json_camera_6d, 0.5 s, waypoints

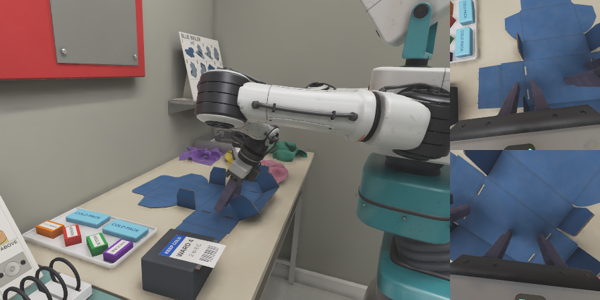R 37 146 1029, -10 96 26, -5 -27 96, 70. L -9 160 870, -43 81 40, 39 -23 89, 30. Base. Camera 429, 3 -96 -27
{"right": {"position": [0.037, 0.146, 1.029], "rotation": [-0.994, -0.086, -0.074, -0.049, -0.268, 0.962], "gripper": 0.070}, "left": {"position": [-0.009, 0.160, 0.870], "rotation": [-0.814, -0.540, 0.215, 0.391, -0.234, 0.890], "gripper": 0.030}, "base": [0.000, 0.000, 0.000]}

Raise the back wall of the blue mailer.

{"right": {"position": [0.040, 0.157, 1.032], "rotation": [-0.993, -0.079, -0.085, -0.061, -0.268, 0.961], "gripper": 0.070}, "left": {"position": [-0.029, 0.097, 0.863], "rotation": [-0.814, -0.539, 0.216, 0.391, -0.234, 0.890], "gripper": 0.030}, "base": [0.000, 0.000, 0.001]}
